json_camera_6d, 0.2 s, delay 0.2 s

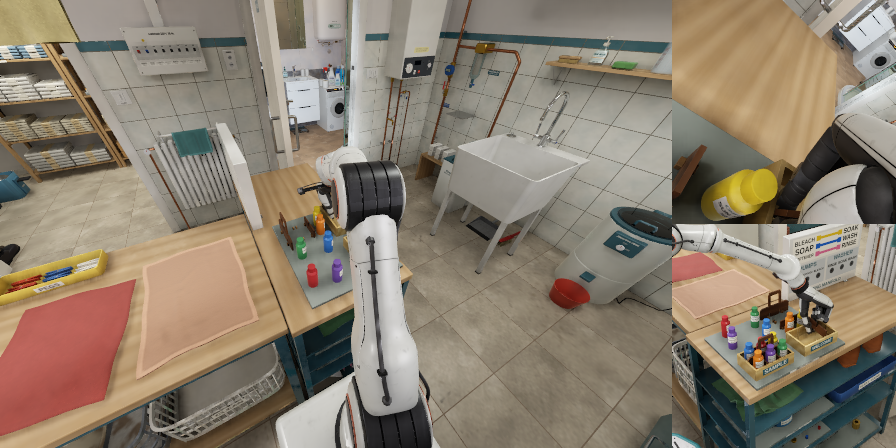R -25 -45 1011, 19 77 61, -29 -55 79, 0, tips 20 53 177, 25 68 177, 9 64 88, -14 61 79, -32 60 72. Base. Camera 670, 0 -76 -65
{"arm": {"position": [-0.025, -0.045, 1.011], "rotation": [-0.940, 0.321, -0.117, -0.285, -0.548, 0.786], "gripper": 0.000, "thumb": [0.020, 0.053, 0.177], "index": [0.025, 0.068, 0.177], "middle": [0.009, 0.064, 0.088], "ring": [-0.014, 0.061, 0.079], "little": [-0.032, 0.060, 0.072]}, "base": [0.000, 0.000, 0.000]}

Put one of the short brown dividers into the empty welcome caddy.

{"arm": {"position": [-0.024, -0.048, 1.006], "rotation": [-0.944, 0.301, -0.131, -0.288, -0.566, 0.772], "gripper": 0.000, "thumb": [0.020, 0.051, 0.177], "index": [0.026, 0.070, 0.178], "middle": [0.010, 0.064, 0.089], "ring": [-0.014, 0.062, 0.079], "little": [-0.031, 0.060, 0.072]}, "base": [0.000, 0.000, 0.000]}
